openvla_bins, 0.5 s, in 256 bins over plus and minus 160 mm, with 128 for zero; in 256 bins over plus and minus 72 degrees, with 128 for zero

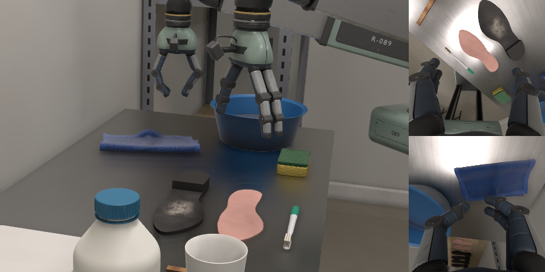R -67 -109 1430, -5 95 30, -100 -5 0, 26, tips 0 -22 145, 12 21 147, -12 21 146. L 69 -33 1033, -4 95 30, -52 -28 81, 126, tips 0 75 145, 12 -74 147, -12 -74 147. Camera 462, 4 -95 -30

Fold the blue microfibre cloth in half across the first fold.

147 170 133 128 124 127 43 128 131 127 128 126 128 128 126 128 128 128 128 128 128 128 255 128 128 128 128 128 128 128 128 128
